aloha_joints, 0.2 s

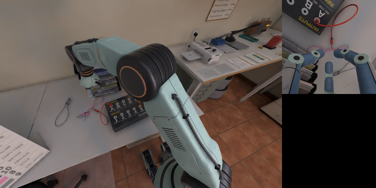R joints -32 30 68 1 70 -73, 488 328 940, -3 12 -99, -24 96 12, 23, tips 0 -19 147, 17 10 146, -17 10 146. Torso joints 150. Base. Camera 54 184 1394, 58 -21 -79, -34 -94 0
[-0.553, 0.524, 1.186, 0.012, 1.224, -1.281, 0.16, 0.000, -0.019, 0.147, 0.017, 0.010, 0.146, -0.017, 0.010, 0.146, 0.150, 0.000, 0.000, 0.000]

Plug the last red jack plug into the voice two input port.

[-0.628, 0.593, 1.205, -0.066, 1.040, -1.441, 0.16, 0.000, -0.019, 0.147, 0.017, 0.010, 0.146, -0.017, 0.010, 0.146, 0.150, 0.000, 0.000, 0.000]
